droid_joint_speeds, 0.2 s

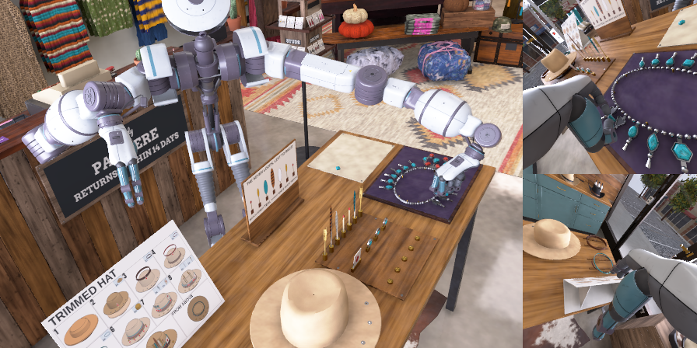R joints 96 59 -46 110 -115 94 -140, 721 -325 387, 0 0 -100, 100 0 0, 119, tips 21 -14 152, 30 130 154, 6 130 155. L joints 100 51 -100 21 140 -94 -120, 715 695 40, 0 -2 -100, -9 100 -2, 2, tips 24 -41 133, 27 -73 135, 9 -55 84. Torso joints 480. Base. Camera 1797 -195 1067, -81 17 -56, 27 96 -10

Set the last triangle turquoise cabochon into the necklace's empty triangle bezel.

[0.00, -0.01, 0.00, -0.02, 0.00, -0.01, -0.01, 0.00, 0.000, 0.000, 0.000, 0.000, 0.000, 0.000, 0.000, 0.000, 0.000, -0.01, -0.04, 0.00, -0.07, 0.00, -0.02, -0.02, 1.00, 0.000, 0.000, 0.000, 0.000, 0.000, 0.000, 0.000, 0.000, 0.000, 0.000, 0.000, 0.000, 0.00]
